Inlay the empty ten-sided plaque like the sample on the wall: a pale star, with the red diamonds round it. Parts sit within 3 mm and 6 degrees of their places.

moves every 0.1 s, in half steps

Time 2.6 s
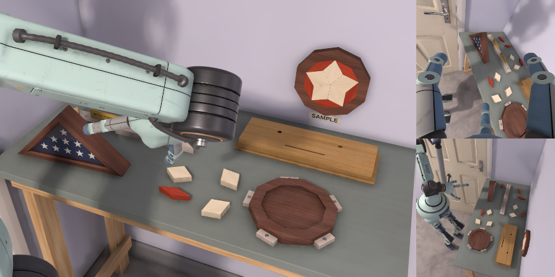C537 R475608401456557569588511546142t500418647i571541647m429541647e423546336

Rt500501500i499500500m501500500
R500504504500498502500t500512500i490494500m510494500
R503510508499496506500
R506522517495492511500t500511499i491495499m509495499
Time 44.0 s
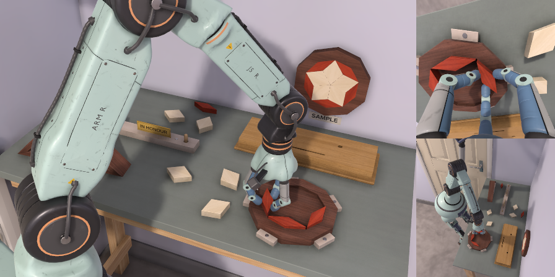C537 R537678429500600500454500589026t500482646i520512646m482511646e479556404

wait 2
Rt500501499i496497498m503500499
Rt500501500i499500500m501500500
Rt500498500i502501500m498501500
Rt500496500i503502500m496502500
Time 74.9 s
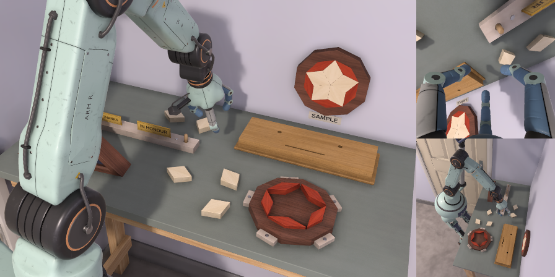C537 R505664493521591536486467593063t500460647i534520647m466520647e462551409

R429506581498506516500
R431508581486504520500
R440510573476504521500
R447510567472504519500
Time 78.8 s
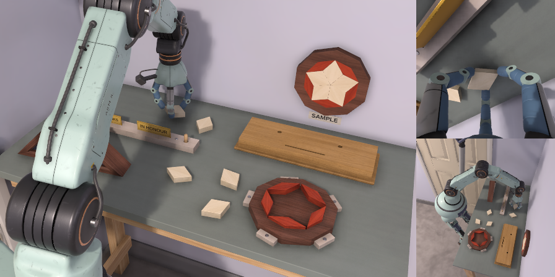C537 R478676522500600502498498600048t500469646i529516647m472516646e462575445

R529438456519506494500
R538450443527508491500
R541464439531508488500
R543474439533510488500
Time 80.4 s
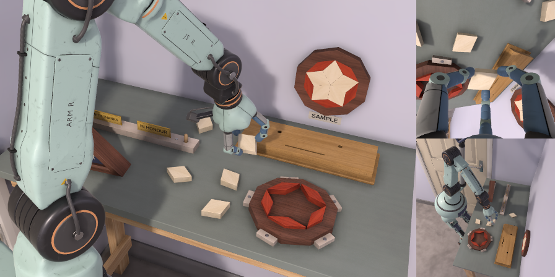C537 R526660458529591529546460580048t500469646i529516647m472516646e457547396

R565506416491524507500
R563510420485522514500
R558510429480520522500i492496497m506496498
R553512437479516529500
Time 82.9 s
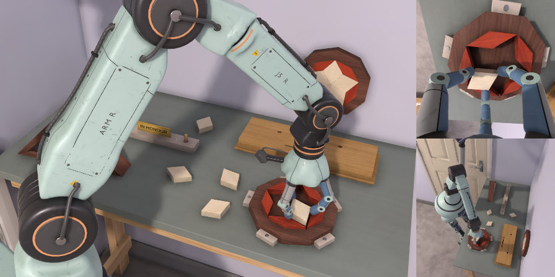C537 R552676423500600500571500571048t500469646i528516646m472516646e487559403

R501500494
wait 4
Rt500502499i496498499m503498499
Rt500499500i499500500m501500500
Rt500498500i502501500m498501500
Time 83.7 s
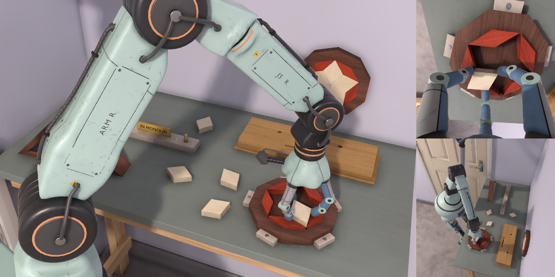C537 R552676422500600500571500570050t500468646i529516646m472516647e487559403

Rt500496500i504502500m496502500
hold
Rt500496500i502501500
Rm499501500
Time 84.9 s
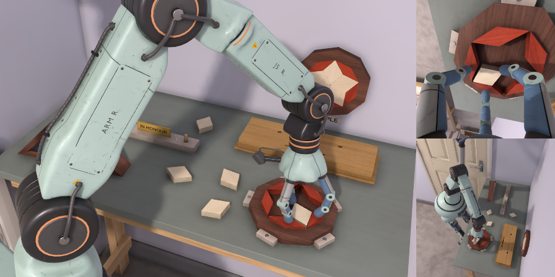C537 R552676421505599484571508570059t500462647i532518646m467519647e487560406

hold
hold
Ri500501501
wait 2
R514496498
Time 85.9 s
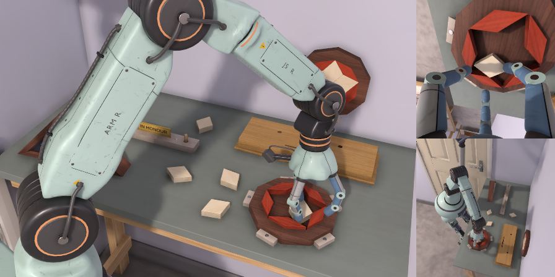C537 R558674420505599484571508570065t500462647i539522648m467519647e489562406

R507512493i491496498
R500512484i488495498
R497510476i486494498
R497508478i484492498
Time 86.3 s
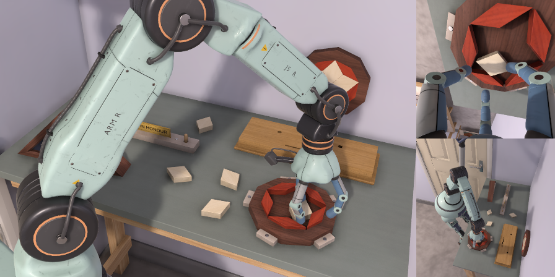C537 R558675419505599486570507571068t500462647i543527647m467519647e490562405

Ri480488498
Ri477485497
R501510490i475483497
Ri473481496
Ri471480495
Ri469479494
Ri468477492
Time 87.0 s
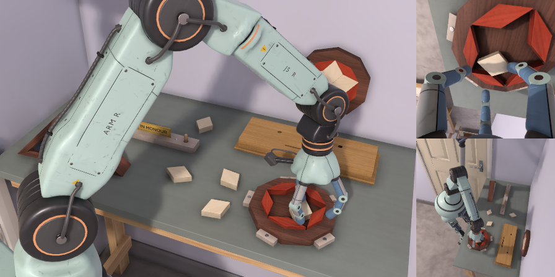C537 R558675419505599487571506571068t500462647i543526647m467519647e489561405

Ri466476491
Ri465475490
Ri463474489
Ri462474488
Ri461473486
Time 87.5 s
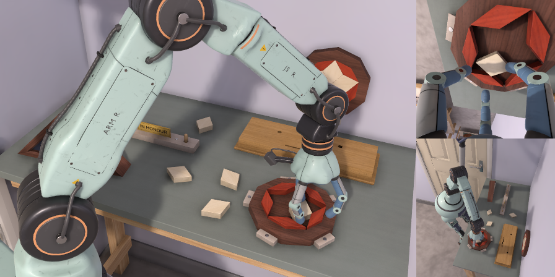C537 R558675419505599487571506571067t500462647i542525648m467519647e489561405

R500510484
R499508494i460474485
R498506504i460475484
R499502508
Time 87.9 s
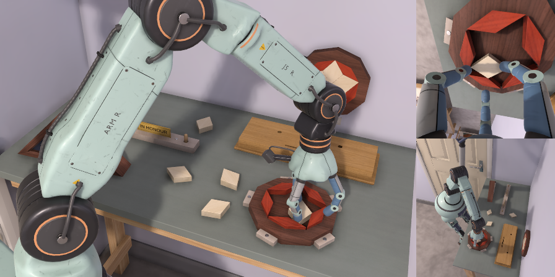C537 R557675422504599486570507571060t500462647i537512647m467519647e489562406

R501498510i464482483
R505494505
R508492499i471494487
R521496492i475500491
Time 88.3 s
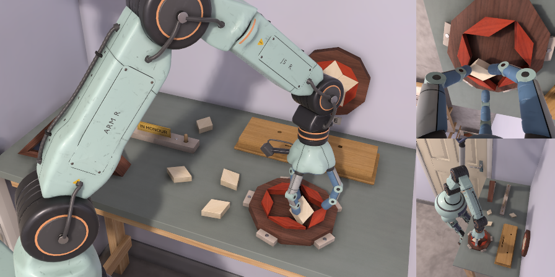C537 R557673424504599485571508570051t500462647i525498640m467519647e489562407

R532500484i478505494
R536508478i479508497
R533512474i477509497
R519512476i475502495
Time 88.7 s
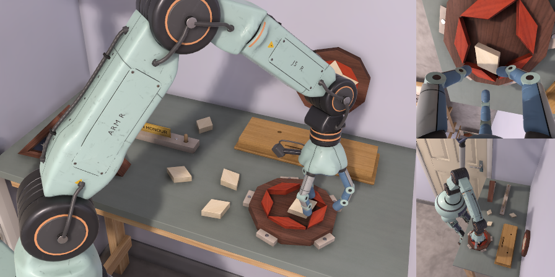C537 R563673421504599485571508570049t500462647i518512642m467519647e492563407

Ri484500496
Ri514506505
Ri521507506
Ri519505505
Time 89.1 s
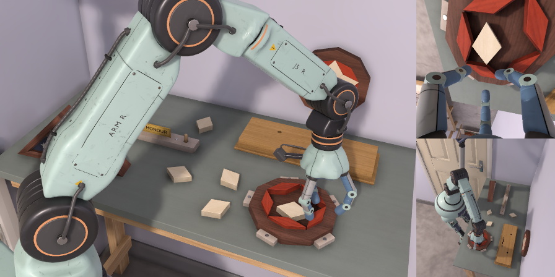C537 R563674421505599484571508570054t500462647i525517645m467519647e492564407

Ri511503502
hold
hold
R492500503504500500500
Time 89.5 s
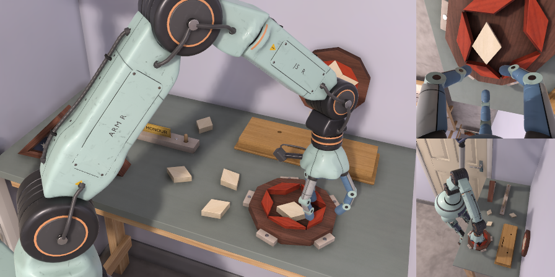C537 R563674421505599484571508570059t500462647i532519647m467519647e492564407

R483500506510500499500
R467498512518500496500
R455498515523498493500
R450498518527498493500
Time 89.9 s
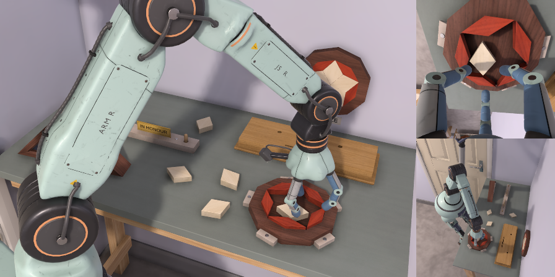C537 R555674424509600499570495571059t500462647i532519647m467519647e486559404

R454500517525500493500
R465500512520500496500
R477502507514500498500
R488510503
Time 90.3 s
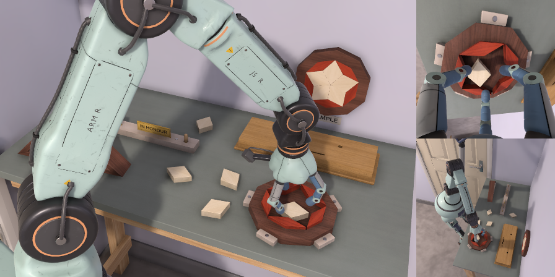C537 R548674427512599512570483570059t500462647i532519647m467519647e479555401

R498516502502500500500
R506514503
R512506503
R515500504
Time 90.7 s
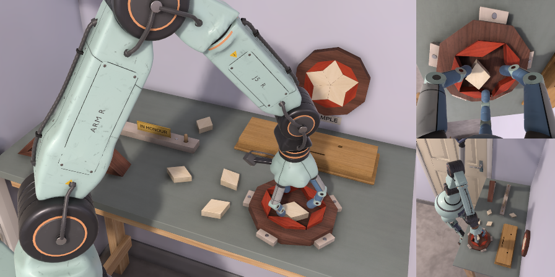C537 R550676427512599512570483570059t500462647i532519647m467519647e481556402

R517498504
R517500506
R517502504
R515500504
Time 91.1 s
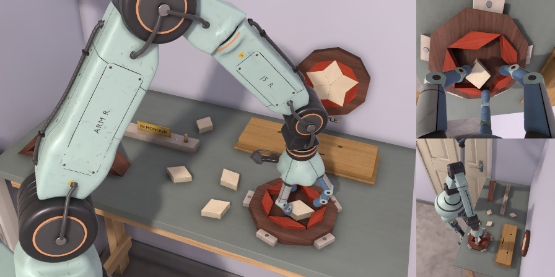C537 R553676428512599512570483570059t500462647i532519647m467519647e483557402

R513500505
R508500503
hold
hold
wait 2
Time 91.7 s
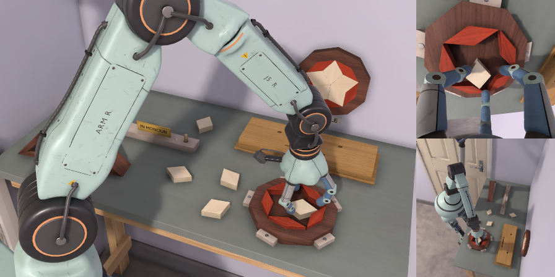C537 R555676429512599512570483570059t500462647i532519647m467519647e485558403

R506500501
R512500501
R516500500
R516500502
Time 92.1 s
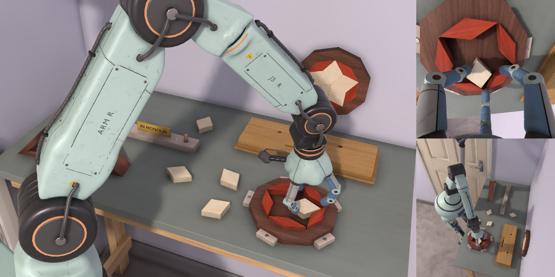C537 R557676429512599512570483570059t500462647i532519647m467519647e486559403

R516500502
R516500502
R514500500
R512502501
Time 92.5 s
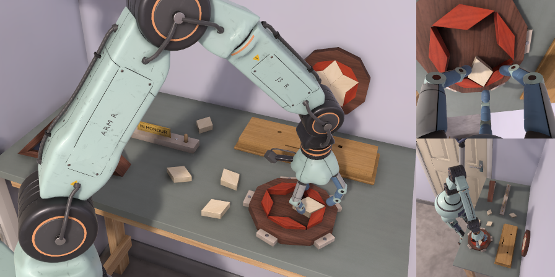C537 R561676429512599512570483570059t500462647i532519647m467519647e488560403

R508500501
hold
hold
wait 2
R500488500
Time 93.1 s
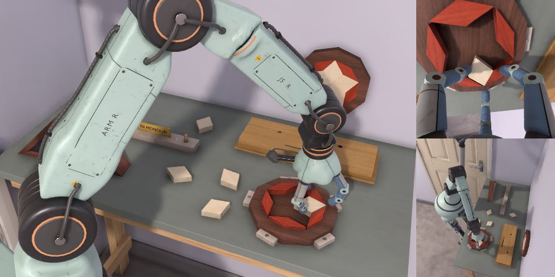C537 R561676429512599512570483570059t500462647i532519647m467519647e489560403

R498474504
R486460518500500498500
R472452535502500496500
R454456558505502487500
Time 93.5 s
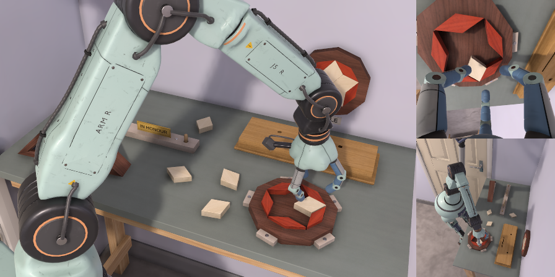C537 R558668433514598512569482570059t500462647i532519647m467519647e483557403

R442468575510504481500
R435480584516504478500
R434488586518504480500
R434492586519504488500
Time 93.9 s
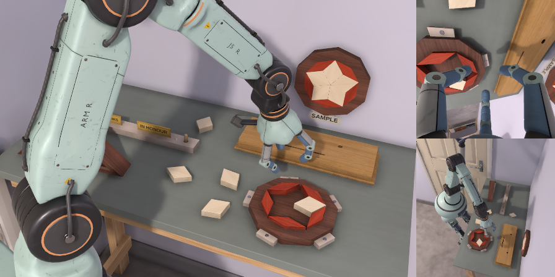C537 R545663451530593521567464565059t500462647i532519647m467519647e469551402

R434494586518504496500
R434498588515504504500
R436500588511504509500
R434502590509504511500
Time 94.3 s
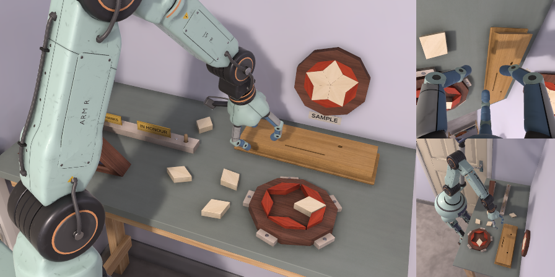C537 R531662471530591530570458558059t500462647i532519647m467519647e465551405

R434502590507502511500
R436506588500502516500
R440508588492504521500
R445510579483504524500
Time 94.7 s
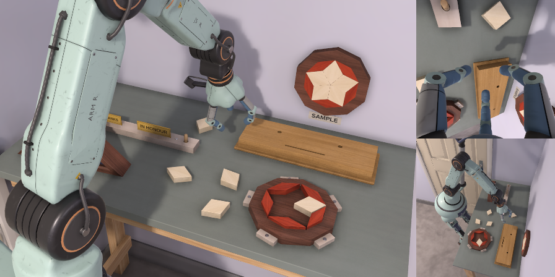C537 R517663490521594529576466556059t500462647i532519647m467519647e466554413

R452512570475502525500
R456516568471502524500
R456524568470502522500
R461538559478502515500
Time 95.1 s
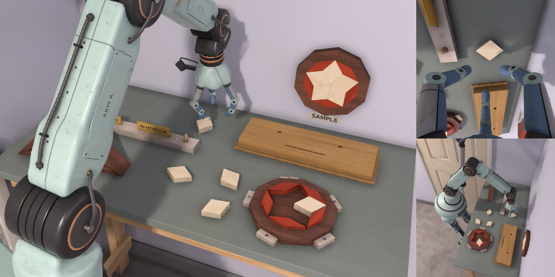C537 R506667505504600507581492559059t500462647i532519647m467519647e470565431

R465548548485500510500
R479544529493500505500
R493532509
R500516500
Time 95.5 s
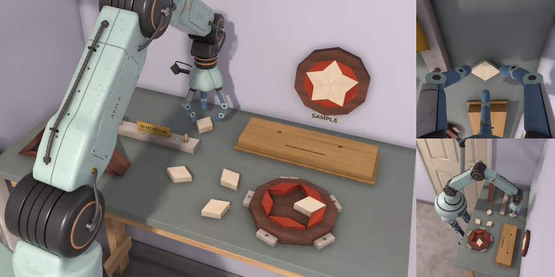C537 R501676512500600500581500558059t500462647i532519647m467519647e472574440

hold
hold
hold
hold
R500506498
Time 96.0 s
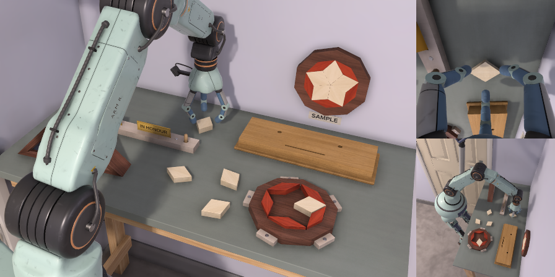C537 R501676511500600500581500558059t500462647i532519647m467519647e472574441

R500512498
R500520500
R500524500
R500522500
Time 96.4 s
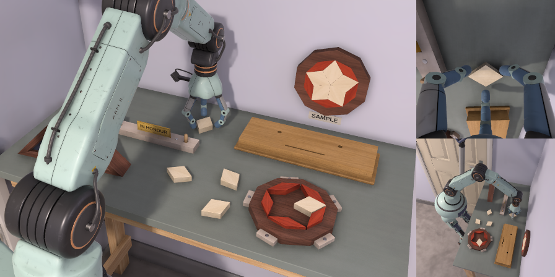C537 R501681511500600500581500558059t500462647i532519647m467519647e472575442

R500514500
hold
R500502500
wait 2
Rt500505500i496497500m504498500
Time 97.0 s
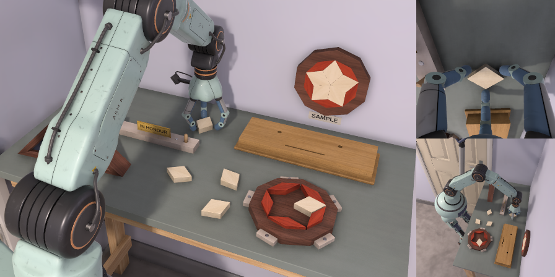C537 R501682511500600500581500558059t500462647i532519647m467519647e473576442

hold
Rt500505500i496497500m504497500
Rt500505500i496498500m504497500
Rt500501500i499499500m501499500
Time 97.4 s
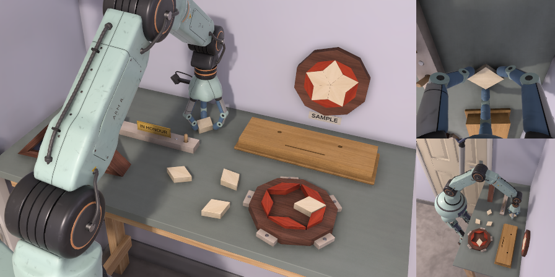C537 R501682511500600500581500558047t500469647i527516647m472516647e473576442

Rt500504499i494497499m506497499
Rt500505499i493496498m507496498
Rt500506499i492496498m507496498
Rm507496498
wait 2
R500488500t500505498
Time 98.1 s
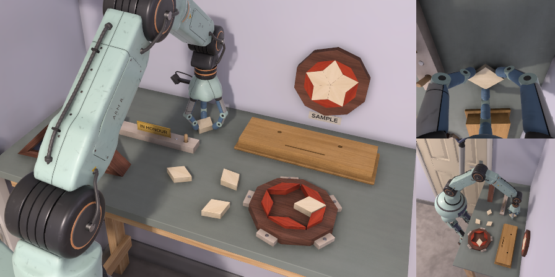C537 R501682511500600500581500558044t500470647i526515646m473515646e473576442

R502474498
R509454487504500498500
R517438474509500495500
R529440454519500490500
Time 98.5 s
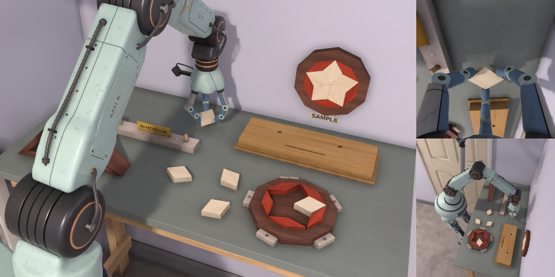C537 R503673509502600504581496558044t500471646i526515646m473515646e471570436

R537454441524500485500
R541466435528500481500
R543476435530500478500
R548482428526500479500
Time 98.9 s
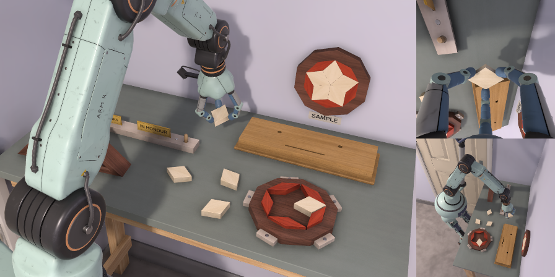C537 R512665496515596525579473555044t500471646i526515646m473515646e467556418

R553488421520500480500
R557492417508500483500
R560494412498500486500
R563498414493500491500
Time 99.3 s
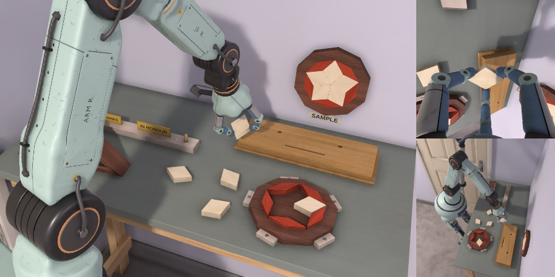C537 R525663478527591533574459553044t500471646i526515646m473515646e465551406

R563500414489500495500
R563502416484500502500
R561504418477500509500
R556506427474500517500
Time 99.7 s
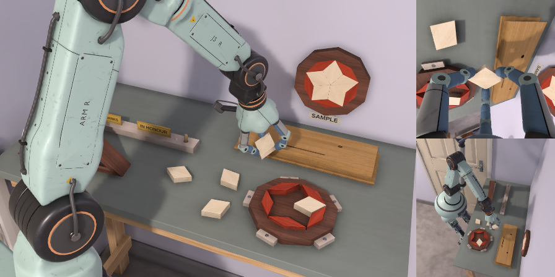C537 R538663459526594523574466558044t500471646i526515646m473515646e467551404

R551508434473500523500
R549512438475500527500
R551516436477500527500
R545526440482500520500
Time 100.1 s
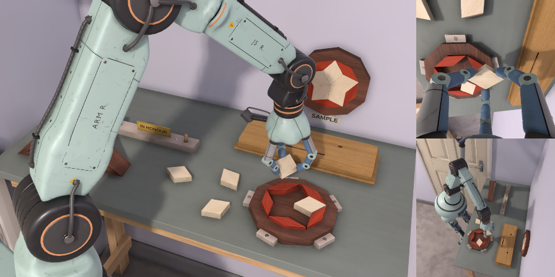C537 R548666444507600505578491562044t500471646i526515646m473515646e480557407

R538534449489500513500
R523534469495500507500
R509528487498500502500
R502516498
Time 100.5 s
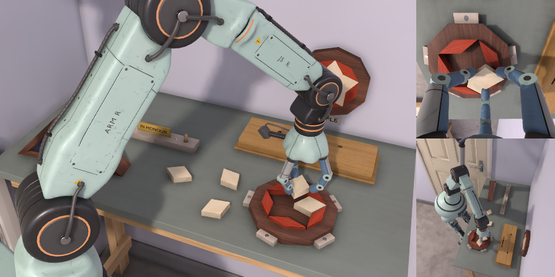C537 R554672436500600500578500562044t500471646i526515646m473515646e488561408

hold
hold
hold
hold
R498504500
